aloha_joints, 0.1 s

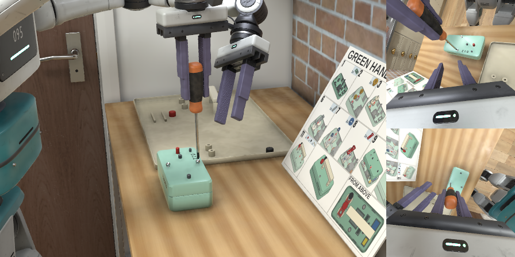R joints 124 -12 -115 62 -45 81 128, 451 102 217, 0 0 -100, -91 -42 0, 29. L joints 98 42 -104 69 140 -79 55, 516 156 146, -20 -62 -75, -62 68 -40, 46. Torso joints 380. Base. Camera 529 -1031 574, -7 93 -36, 100 6 -3
[1.705, 0.726, -1.822, 1.210, 2.443, -1.386, 0.962, 0.36, 2.169, -0.214, -2.010, 1.083, -0.785, 1.419, 2.234, 0.23, 0.380, 0.000, 0.000, 0.000]

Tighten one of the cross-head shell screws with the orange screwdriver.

[1.705, 0.727, -1.822, 1.212, 2.443, -1.385, 0.962, 0.36, 2.120, -0.192, -1.933, 1.087, -0.875, 1.456, 1.782, 0.01, 0.380, 0.000, 0.000, 0.000]
